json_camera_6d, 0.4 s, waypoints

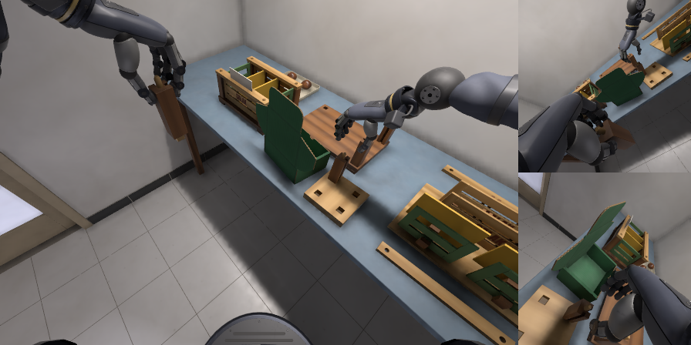R 242 -82 606, 0 62 78, -67 -58 46, 49, tips 15 15 124, 21 79 126, 4 78 125, -12 78 122, -27 81 110. L -160 -136 384, 0 62 78, -75 51 -41, 25, tips 15 -25 124, 21 -65 126, 4 -65 125, -12 -59 122, -28 -61 109. Base. Head 0 52. Camera 609, 0 -62 -78
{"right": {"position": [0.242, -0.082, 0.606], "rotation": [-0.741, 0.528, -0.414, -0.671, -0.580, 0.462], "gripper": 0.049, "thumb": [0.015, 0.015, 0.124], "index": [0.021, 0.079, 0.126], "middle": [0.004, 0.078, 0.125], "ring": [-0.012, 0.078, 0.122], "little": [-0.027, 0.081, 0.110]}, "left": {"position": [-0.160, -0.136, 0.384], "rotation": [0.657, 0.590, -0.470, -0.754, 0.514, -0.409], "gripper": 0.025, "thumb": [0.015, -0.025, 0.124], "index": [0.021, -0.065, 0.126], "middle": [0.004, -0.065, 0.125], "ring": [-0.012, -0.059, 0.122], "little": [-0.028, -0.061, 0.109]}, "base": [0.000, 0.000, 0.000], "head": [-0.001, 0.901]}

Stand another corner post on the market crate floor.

{"right": {"position": [0.237, -0.036, 0.657], "rotation": [-0.736, 0.526, -0.426, -0.677, -0.577, 0.457], "gripper": 0.049, "thumb": [0.015, 0.015, 0.124], "index": [0.021, 0.079, 0.126], "middle": [0.004, 0.078, 0.125], "ring": [-0.012, 0.078, 0.122], "little": [-0.027, 0.081, 0.110]}, "left": {"position": [-0.159, -0.136, 0.384], "rotation": [0.657, 0.590, -0.470, -0.754, 0.513, -0.410], "gripper": 0.010, "thumb": [0.017, -0.042, 0.120], "index": [0.020, -0.055, 0.123], "middle": [0.004, -0.058, 0.123], "ring": [-0.012, -0.059, 0.122], "little": [-0.028, -0.061, 0.109]}, "base": [0.000, 0.000, 0.000], "head": [0.001, 0.901]}
